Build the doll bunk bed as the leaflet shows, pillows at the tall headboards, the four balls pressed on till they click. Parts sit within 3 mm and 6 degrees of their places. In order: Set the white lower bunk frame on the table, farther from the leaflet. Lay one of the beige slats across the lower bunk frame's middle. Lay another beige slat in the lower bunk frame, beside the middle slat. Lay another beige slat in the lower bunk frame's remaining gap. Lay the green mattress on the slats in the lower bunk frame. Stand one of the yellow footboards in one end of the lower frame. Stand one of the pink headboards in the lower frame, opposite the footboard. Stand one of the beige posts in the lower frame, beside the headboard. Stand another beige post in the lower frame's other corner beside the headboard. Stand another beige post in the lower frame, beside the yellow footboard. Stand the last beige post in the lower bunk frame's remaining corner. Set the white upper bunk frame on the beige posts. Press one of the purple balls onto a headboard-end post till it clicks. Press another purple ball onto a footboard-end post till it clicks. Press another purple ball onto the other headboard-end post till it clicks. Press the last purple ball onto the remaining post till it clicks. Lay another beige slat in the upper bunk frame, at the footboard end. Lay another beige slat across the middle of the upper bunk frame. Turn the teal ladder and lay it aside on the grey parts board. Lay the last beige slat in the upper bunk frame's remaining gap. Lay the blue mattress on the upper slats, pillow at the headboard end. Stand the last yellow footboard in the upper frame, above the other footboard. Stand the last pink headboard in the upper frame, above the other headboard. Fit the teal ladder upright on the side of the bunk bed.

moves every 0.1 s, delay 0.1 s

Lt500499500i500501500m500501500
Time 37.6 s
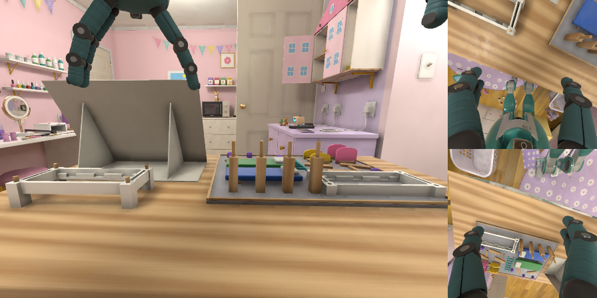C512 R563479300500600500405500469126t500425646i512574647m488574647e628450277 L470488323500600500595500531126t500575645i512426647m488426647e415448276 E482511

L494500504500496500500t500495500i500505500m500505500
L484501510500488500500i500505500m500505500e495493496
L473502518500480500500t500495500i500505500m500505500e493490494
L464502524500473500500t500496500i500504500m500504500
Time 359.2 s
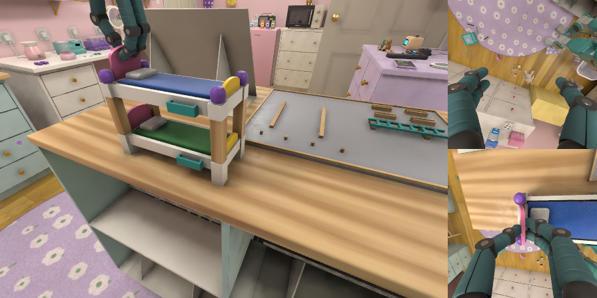C536 R457515349489598516590517460001t500492645i512510646m488509647e536456334 L398490192500600500600500493113t500566645i512436647m488436647e417439121 E454535

R495500501496500493500
R497501503493500495500
R498502504491500497500
R499502503494500499500
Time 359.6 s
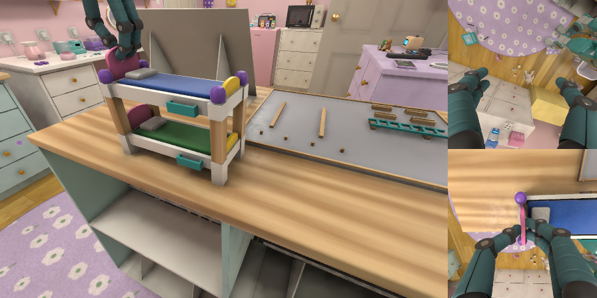C536 R455515350501600508591502459001t500492645i512510646m488509647e527457332 L398490192500600500600500493113t500566645i512436647m488436647e417439121 E454535

hold
hold
Rt500512494i500489495
R500501501
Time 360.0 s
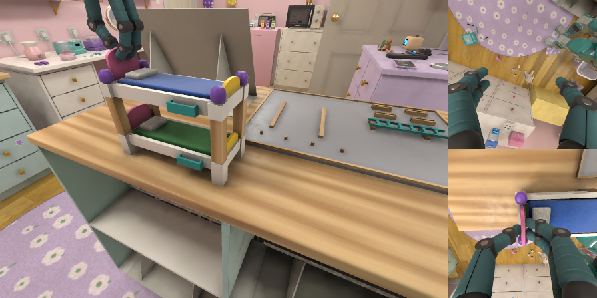C536 R454516350502600502591499459001t500492645i512510646m488509647e525458331 L398490192500600500600500493113t500566645i512436647m488436647e417439121 E454535

R499504501498500498500
R498506501497500496500
R498506501498500497500
R499504500
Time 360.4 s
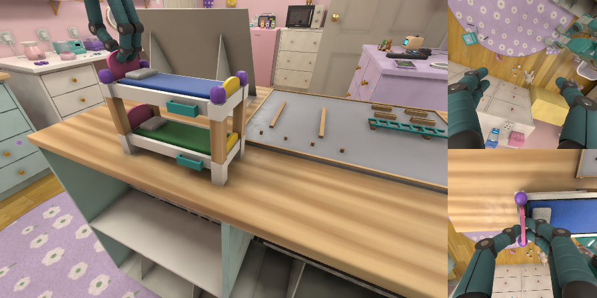C536 R454517350505600500591495459001t500492645i512510646m488509647e523459330 L398490192500600500600500493113t500566645i512436647m488436647e417439121 E454535

R500503500
R500501500
hold
hold
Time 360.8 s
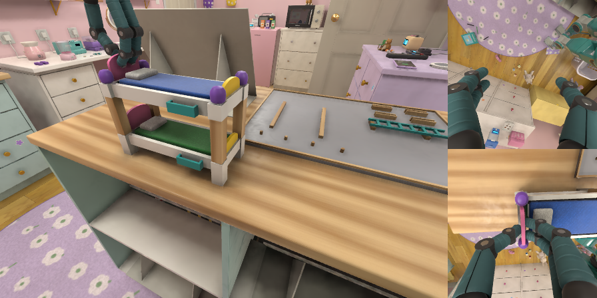C536 R454519351506600499591494459001t500492645i512510646m488509647e522460329 L398490192500600500600500493113t500566645i512436647m488436647e417439121 E454535

Rt500506498i500495498m500494498
Rt500499500i500499500m500499500
R500499500t500499500i500501500m500501500
Rt500498500i500503500m500503500
Rt500497500i500504500m500504500
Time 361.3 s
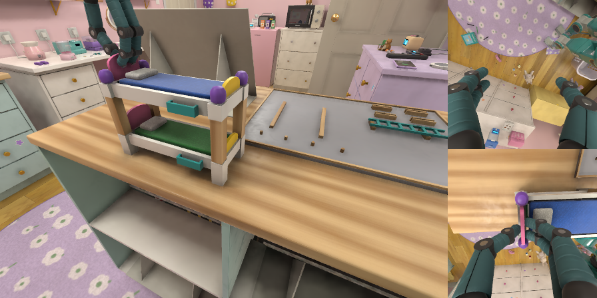C536 R454518351506600499591494459004t500489646i512511647m488511647e522459329 L398490192500600500600500493113t500566645i512436647m488436647e417439121 E454535

Rt500494500i500506500m500505500
Ri500503500
hold
hold
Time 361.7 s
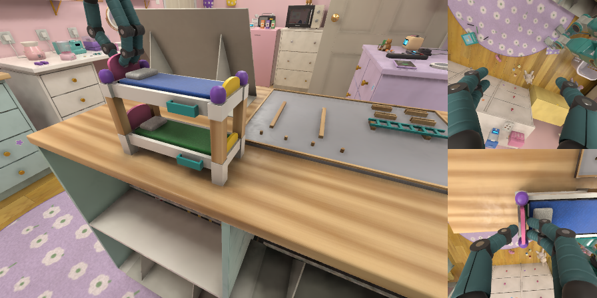C536 R454518351506600499591494459015t500484646i512516647m488516647e522459329 L398490192500600500600500493113t500566645i512436647m488436647e417439121 E454535

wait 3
R500488500t500492500i500507500m500507500
R504476500500501500500t500484500i500516500m500516500
R520471500500505500500t500484500i500516500m500516500
R539475500500510500500
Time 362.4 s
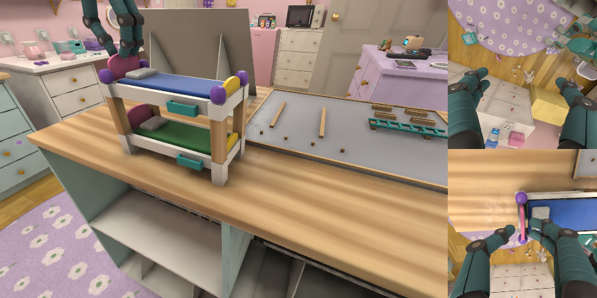C536 R455513351506600499591494459029t500476646i512522647m488522647e523457329 L398490192500600500600500493113t500566645i512436647m488436647e417439121 E454535

R552486501500513500500
R559496501500514500500
R561500500500515500500i500501500
R561501500499515500500
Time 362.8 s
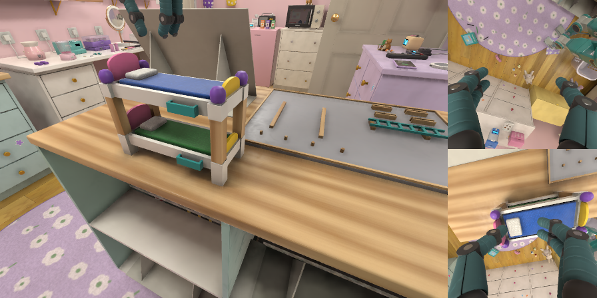C536 R475506351505600499582495443050t500466646i512533647m488533647e544452335 L398490192500600500600500493113t500566645i512436647m488436647e417439121 E454535

R561501500499515500500
R561501501499515500500
R561501500500515500500
R560501500500515499500
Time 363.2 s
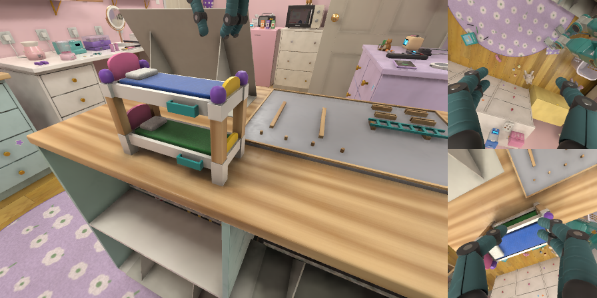C536 R501506351504600499567496426050t500466646i512533647m488533647e572450335 L398490192500600500600500493113t500566645i512436647m488436647e417439121 E454535

R559500500499515500500
R560500501500515500500
R561500501500515500500
R560500501500515500500
